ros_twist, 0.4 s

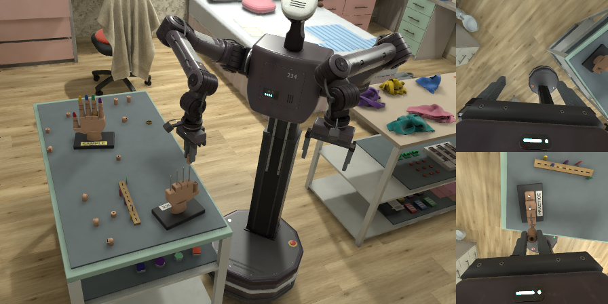R 507 -193 1100, 0 0 -100, -49 -87 0, 20. L 527 246 1266, 0 0 -100, 0 -100 0, 110. Base. Camera 1568 285 1978, -77 -25 -59, -37 92 10

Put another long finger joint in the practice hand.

right_twist: {linear: {x: -0.003, y: 0.000, z: -0.057}, angular: {x: 0.00, y: 0.00, z: -0.02}}
right_gripper: {position: 0.000}
left_twist: {linear: {x: 0.000, y: -0.001, z: 0.000}, angular: {x: 0.00, y: 0.00, z: 0.00}}
left_gripper: {position: 0.110}
cmd_vel: {linear: {x: 0.000, y: 0.000}, angular: {z: 0.000}}
